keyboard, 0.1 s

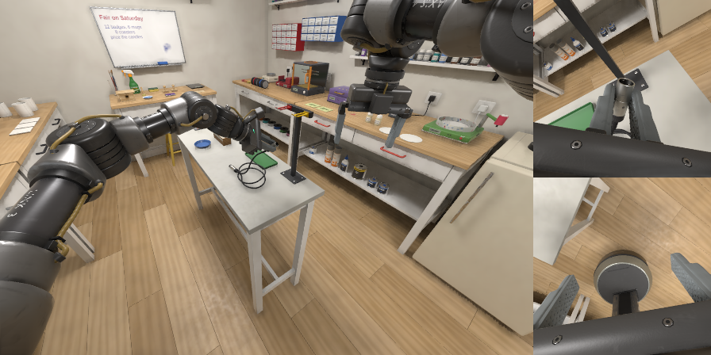R 235 208 438, 0 100 0, 98 0 -18, 110. L 19 323 632, 71 58 40, 6 51 -86, 18. Camera 519, 0 59 81, 100 0 0

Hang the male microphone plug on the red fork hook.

L> a2 r15 w5 q3 l5 x18
